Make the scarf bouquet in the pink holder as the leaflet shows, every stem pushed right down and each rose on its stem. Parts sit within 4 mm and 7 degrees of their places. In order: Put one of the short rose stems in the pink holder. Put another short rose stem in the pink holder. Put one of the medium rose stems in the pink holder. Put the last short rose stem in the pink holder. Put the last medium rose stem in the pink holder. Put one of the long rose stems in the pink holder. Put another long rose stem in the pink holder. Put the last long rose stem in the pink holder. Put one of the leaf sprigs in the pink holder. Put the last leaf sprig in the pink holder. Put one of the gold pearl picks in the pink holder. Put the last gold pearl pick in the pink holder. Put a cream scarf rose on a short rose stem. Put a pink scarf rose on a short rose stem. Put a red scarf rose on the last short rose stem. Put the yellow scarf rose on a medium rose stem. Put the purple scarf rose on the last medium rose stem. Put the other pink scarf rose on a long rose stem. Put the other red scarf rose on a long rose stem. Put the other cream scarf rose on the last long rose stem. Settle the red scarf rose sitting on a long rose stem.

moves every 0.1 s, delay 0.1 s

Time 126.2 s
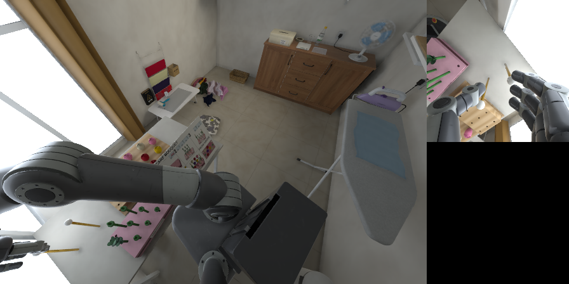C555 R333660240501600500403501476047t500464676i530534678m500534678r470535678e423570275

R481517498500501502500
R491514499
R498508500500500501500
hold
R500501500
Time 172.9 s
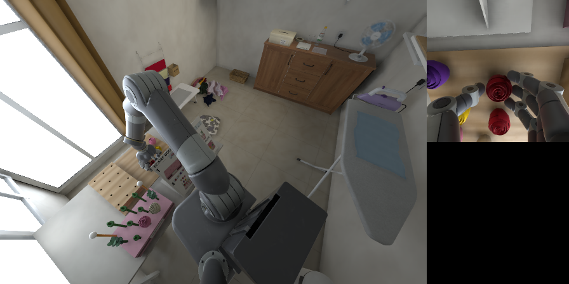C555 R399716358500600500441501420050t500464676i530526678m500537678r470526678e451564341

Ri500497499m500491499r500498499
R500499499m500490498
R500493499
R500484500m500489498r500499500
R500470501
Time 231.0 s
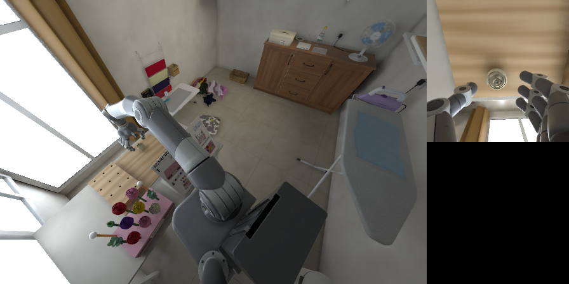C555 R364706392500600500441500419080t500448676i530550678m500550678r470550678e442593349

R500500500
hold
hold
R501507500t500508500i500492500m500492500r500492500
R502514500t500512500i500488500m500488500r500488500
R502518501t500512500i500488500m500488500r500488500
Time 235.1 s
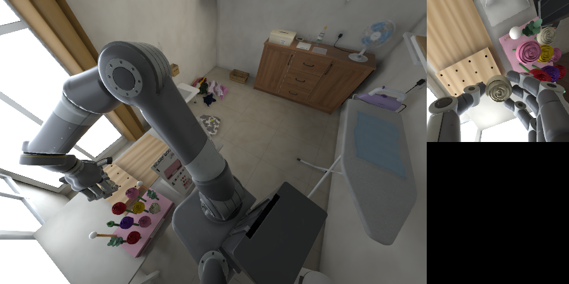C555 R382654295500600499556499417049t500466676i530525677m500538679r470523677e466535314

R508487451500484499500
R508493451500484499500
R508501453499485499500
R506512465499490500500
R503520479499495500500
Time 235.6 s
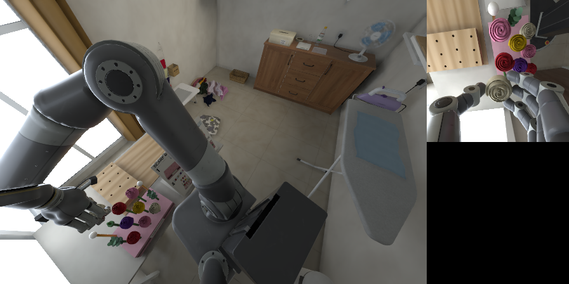C555 R387651269501600499578499438049t500466676i530525677m500538679r470523677e463534307

R501518491499498500500
R501511497
R501505500
hold
Rm500487497
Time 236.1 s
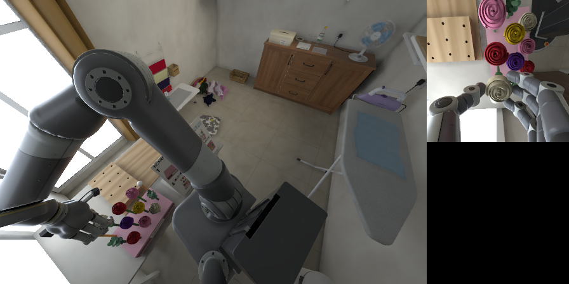C555 R387658265501600499580498440049t500466676i530525677m500538679r470523677e459537307

hold
hold
R501502500
R501504499
R500505499
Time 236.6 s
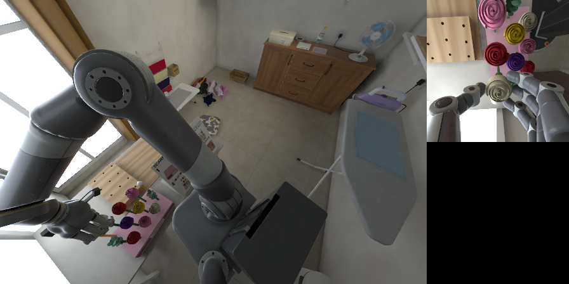C555 R388659265501600499580498440049t500466676i530525677m500538679r470523677e459537307

R500505499
R501505499
R501505500
R500506500
R500506500
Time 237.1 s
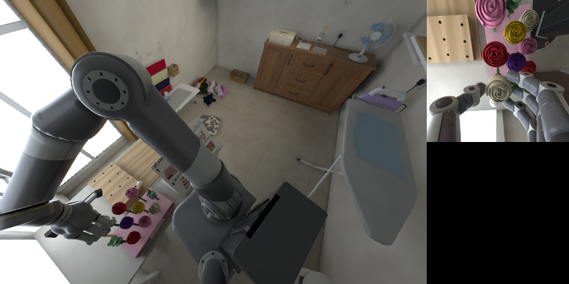C555 R388662265501600499580498440049t500466676i530525677m500538679r470523677e457538308

R500505500
R500505501
R500505501
R500505501
R501505501
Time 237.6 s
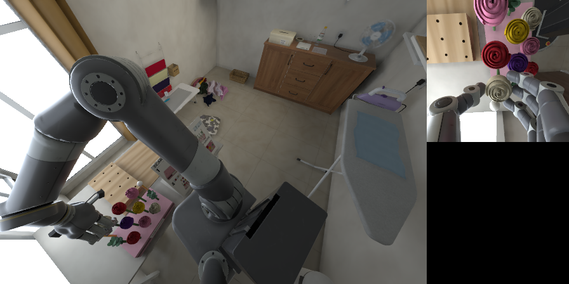C555 R387665265501600499580498440049t500466676i530525677m500538679r470523677e456539308

R501506500
R500506500
R500504500
hold
hold
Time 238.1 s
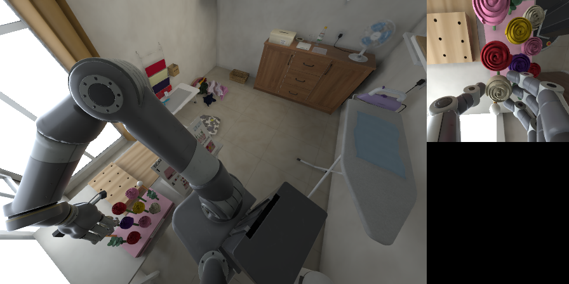C555 R388667265501600499580498440049t500466676i530525677m500538679r470523677e454540308

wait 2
Rt500506499i500499500m500492498
Rt500501500i500499500m500498500
Rt500499500i500501500m500501500r500501500
Rt500498500i500503500m500502500r500503500
Rt500496500i500504500m500503500r500504500
Rt500494500i500508500m500505500r500508500
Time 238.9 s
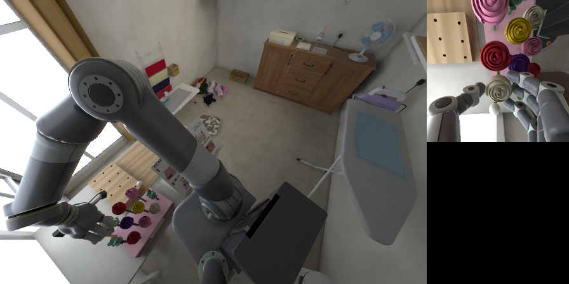C555 R388667265501600499580498440053t500464676i530526677m500540679r470524677e454540308

Rt500491500i500514501m500508500r500516501
Rt500494500i500513501m500505500r500515501
R500500500t500496500m500500499
Rm500496500
Ri500502500
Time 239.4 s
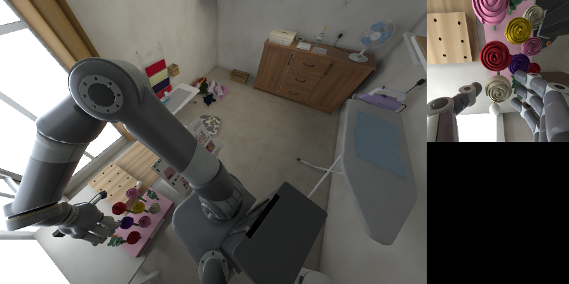C555 R388668265501600499580498440066t500456676i530541678m500546678r470541678e454540308

Rm500498500
hold
hold
R500493500t500494500i500506500m500505500r500506500
R500484500t500487500i500513500m500513500r500514500
R500472500
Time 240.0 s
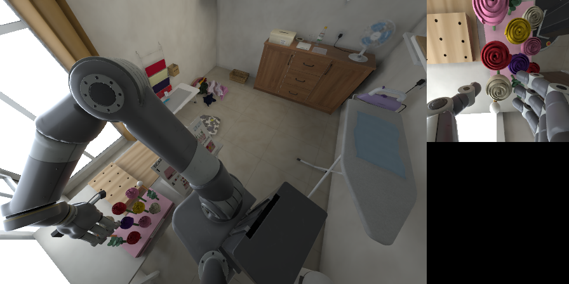C555 R388664265501600499580498440073t500451676i530547678m500547678r470547678e456539308

R501463501501500500500t500491500
R501457500
R502454501
R506454503500500500500i500501500
R510455505
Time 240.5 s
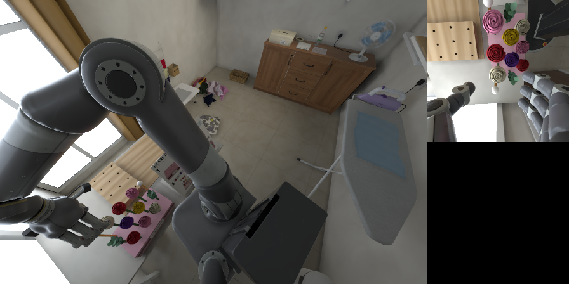C555 R389641266500600499580500440089t500443676i530555678m500555678r470555678e470530303

R516456507
R519459508
R520464509501500500500
R518471509
R514480506
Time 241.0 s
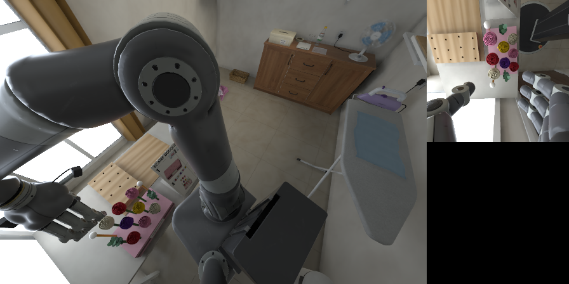C555 R398620270499600500580501440089t500443676i530555678m500555678r470555678e491522289

R509488504
R504495502
hold
R500500501
hold
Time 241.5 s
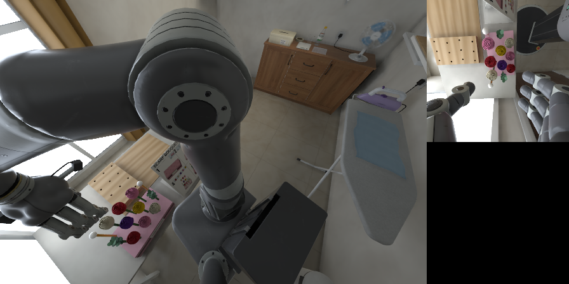C555 R401617271500600500580500440089t500443676i530555678m500555678r470555678e495521284

R500500500500501500500t500504500i500496500m500496500r500495501
R500502501500508500500t500503500i500498500m500498500r500497501
R499504503500515500500t500513499i500493500m500494500r500493500
R499504504500518500500t500502500i500499500m500499500r500499500
R499504504500518500500t500511499i500493500m500493500r500493500
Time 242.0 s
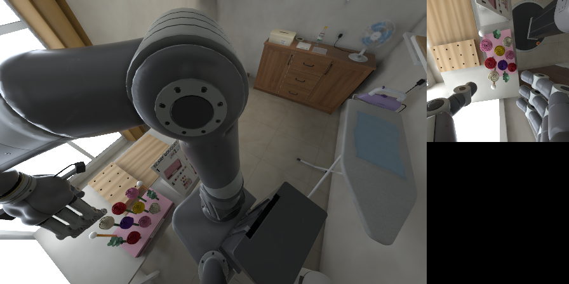C555 R400618272500600500567500426078t500450676i530550678m500551678r470550678e494521285

R499504504500518500500t500497500i500501500m500499500r500501500
R498504504500518500500i500501500r500501500
R498504503500518500500i500502500
R499504503500518500500
R499504503500518500500
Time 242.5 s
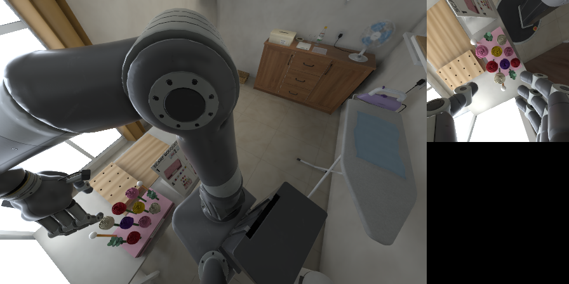C555 R399620274500600500537500407078t500448676i530550678m500550678r470550678e493521287

R499504504500518500500
R499504504500517500500
R499504504500517500500
R499505503500518500500
R499505503500518500500
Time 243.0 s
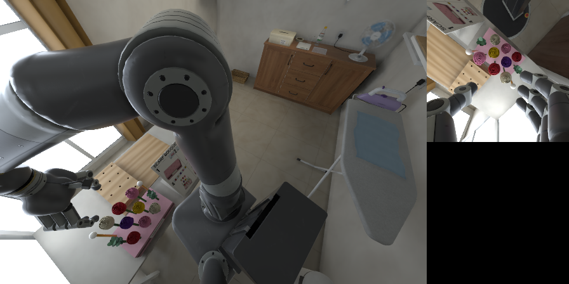C555 R399623276500600500503500400079t500448676i530550678m500550678r470550678e491522289

R499505503500518500500
R499505502500518500500
R499505502500518500500
R499505502500518500500
R500505502500518500500
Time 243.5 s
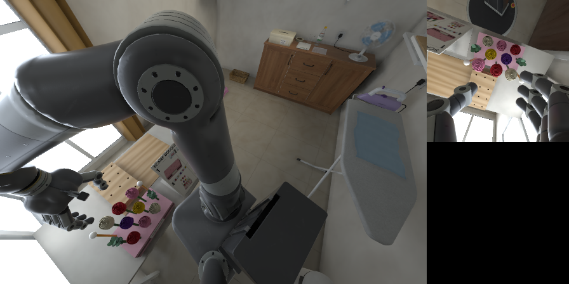C555 R398626277501600500468500405079t500448676i530550678m500550678r470550678e489522291

R500505502500517500500
R500505501500517500500
R499506501500518500500
R499506502500518501500
R500505502500518501500
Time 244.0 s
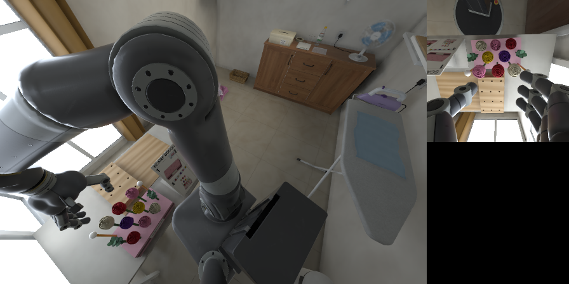C555 R398629278500600500438500422079t500448676i530550678m500550678r470550678e488522291

R500505501500518500500
R500506501500517500500
R499506501500517500500
R500505501500518500500
R500505501500518500500
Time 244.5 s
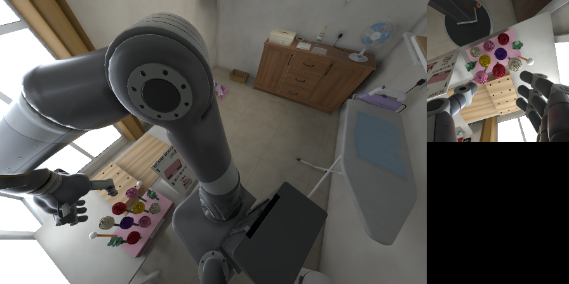C555 R397632279501600500415500448079t500448676i530550678m500550678r470550678e487523292

R500505501500518500500
R500505501500518500500
R500506501500518500500
R500506501500518500500
R500505500500517500500
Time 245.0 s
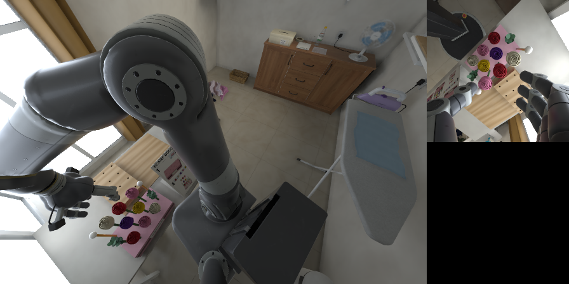C555 R397635279501600500402501481079t500448676i530550678m500550678r470550678e485523292

R500505500500517500500
R500506501500518500500
R500506501500518500500
R500505500501518500500e498501503
R500505500501518501500
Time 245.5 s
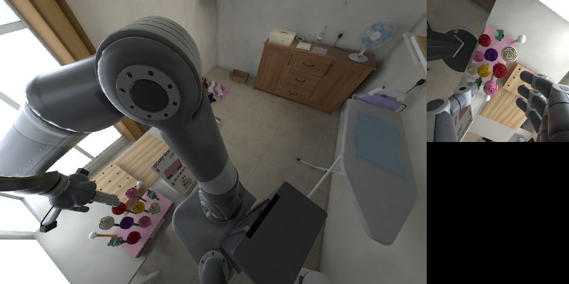C555 R397638279501600500401501516079t500448676i530550678m500550678r470550678e483524293

R500506501500518501500
R500506500500517500500
R500506501500517500500
R500506501500518500500
R500507500500517500500
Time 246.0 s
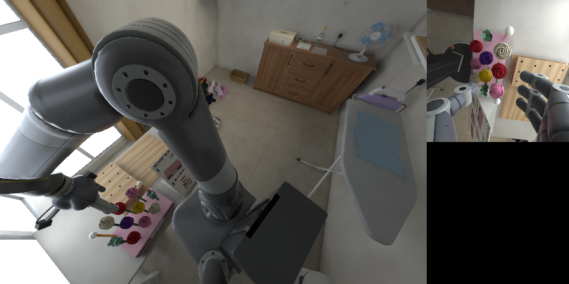C555 R397642280501600500413500549079t500448676i530550678m500550678r470550678e482524293

R500514500500512500500
R500521501500507500500
R500527501
R500529500500501501500
R500522500
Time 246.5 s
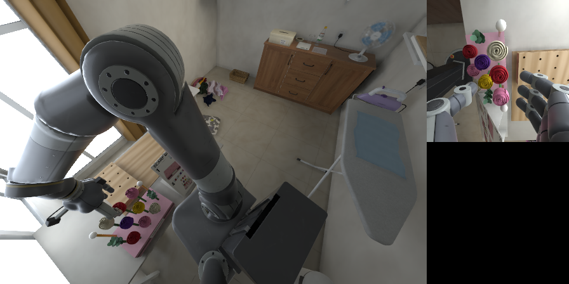C555 R397654280501600500420501560079t500448676i530550678m500550678r470550678e475527297

R500512500
R501505500
R501501500
hold
hold
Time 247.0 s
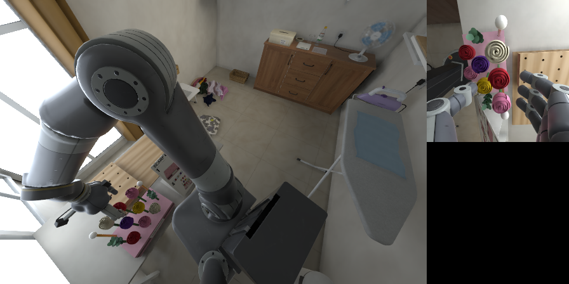C555 R397657280500600500420500560079t500448676i530550678m500550678r470550678e473527297

R499506500t500504500i500496500m500496500r500496500
R498514499t500512500i500488500m500488500r500488500
R498518498t500512500i500488500m500488500r500488500
R498518499t500512500i500488500m500488500r500488500
R499515500t500512500i500488500m500488500r500488500
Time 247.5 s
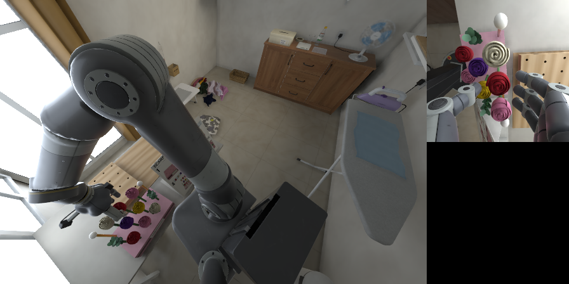C555 R396664279500600500420500560057t500458676i530539678m500538678r470539678e468530299

R500510500t500512500i500488500m500488500r500488500
R501505500t500499500i500488500m500500499r500488500
Ri500488500m500500499r500488500
Rt500503499i500501500m500497499r500500499
Rt500508498i500502499m500496499r500502499
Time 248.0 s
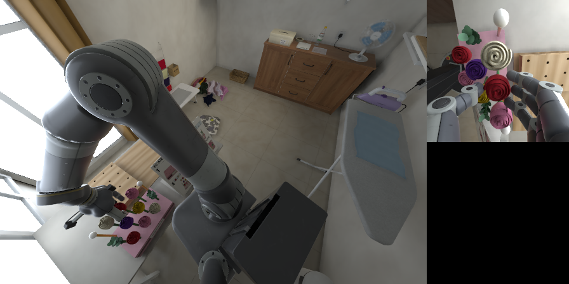C555 R396667279500600500420500560052t500461676i530523678m500536678r470523678e466531300

Rt500511498i500502499m500494500r500502499
Rt500511498m500493499
Rt500509499m500491499
R501500502t500507499
R502500504m500489498
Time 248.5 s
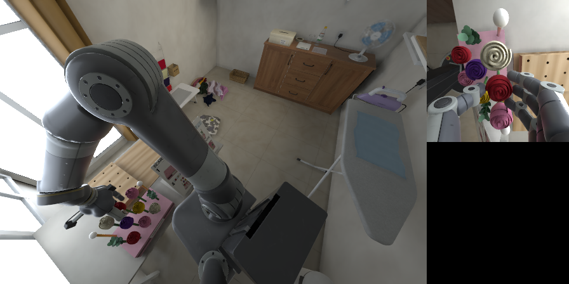C555 R396667280500600500420500560049t500465676i530526677m500538679r470525677e466531300

hold
R501500502
hold
hold
hold
R501500499
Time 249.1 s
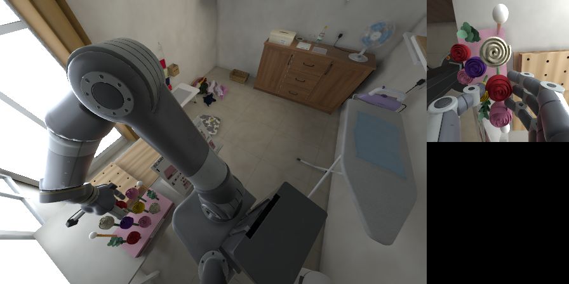C555 R397667281500600500420500560049t500465676i530526677m500538679r470525677e467531300

R502500498
R502500498
hold
R500500499
hold
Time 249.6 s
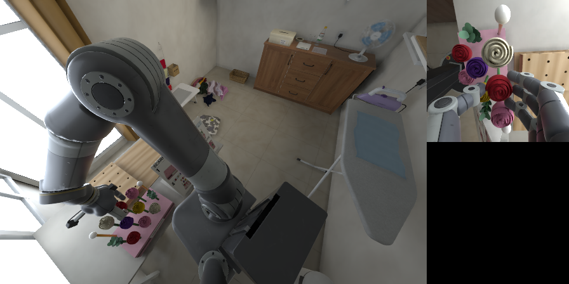C555 R397667280500600500420500560049t500465676i530526677m500538679r470525677e467531300

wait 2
Rt500503499m500495499
Rt500501500m500499500
Rt500498500i500502500m500501500r500502500
Rt500497500i500503500m500503500r500503500
Rt500496500i500505500m500504500r500505500
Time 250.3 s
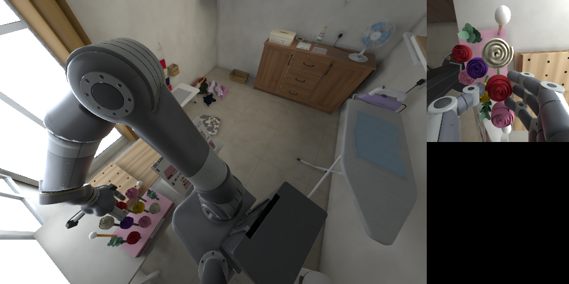C555 R397667280500600500420500560053t500463676i530527677m500540679r470526677e467531300

Rt500492500i500513500m500508500r500513500
Ri500514501m500506500r500514501
Rm500502500
Rm500497499r500506500
Ri500502500
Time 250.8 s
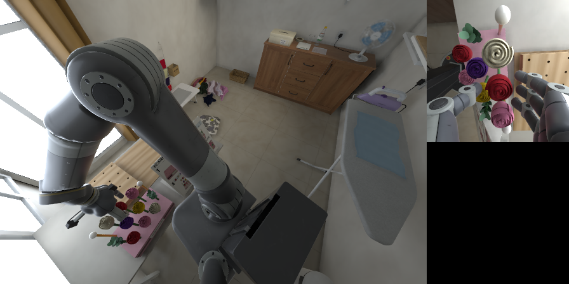C555 R397667280500600500420500560066t500456676i530541678m500545679r470541678e467531300

hold
Rr500501500
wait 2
R500491500t500491500i500508500m500507500r500508500
R500480500t500486500i500513500m500512500r500513500
R500466500
R501456500m500507500
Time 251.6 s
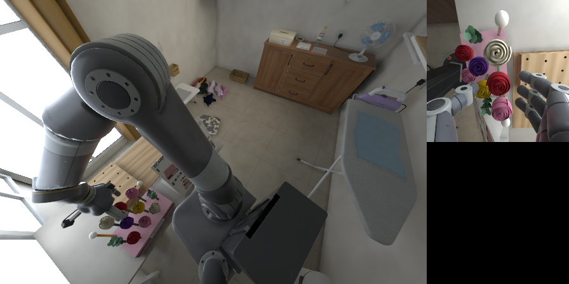C555 R397659280500600500420500560084t500446676i530553678m500553678r470553678e473528297

R502450501
R504448500
R509447501
R514449502
R518454502
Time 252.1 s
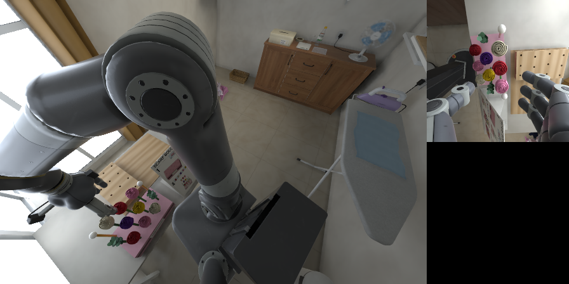C555 R401630280499600500420499560089t500442676i530555678m500555678r470555678e492521285

R519460503
R514471503
R509482502
R504492501
hold
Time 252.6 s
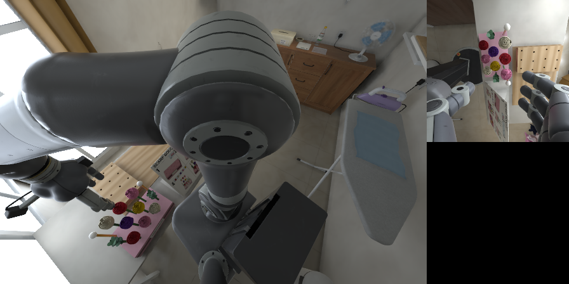C555 R408616281499600500420500560089t500442676i530555678m500555678r470555678e503520277

hold
hold
hold
hold
hold
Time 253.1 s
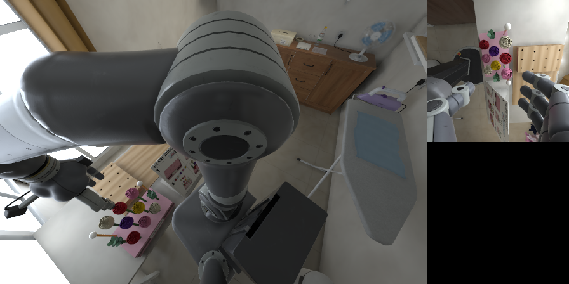C555 R408616281500600500420500560089t500442676i530555678m500555678r470555678e503520277

hold
hold
hold
hold
hold
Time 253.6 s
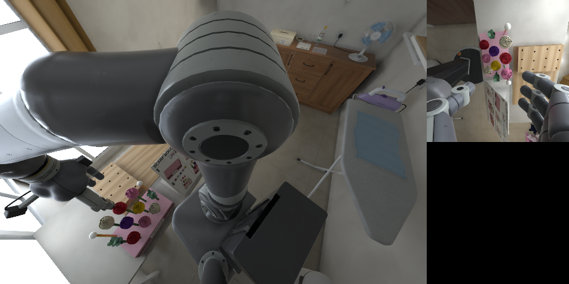C555 R408616281500600500420500560089t500442676i530555678m500555678r470555678e503520277

done
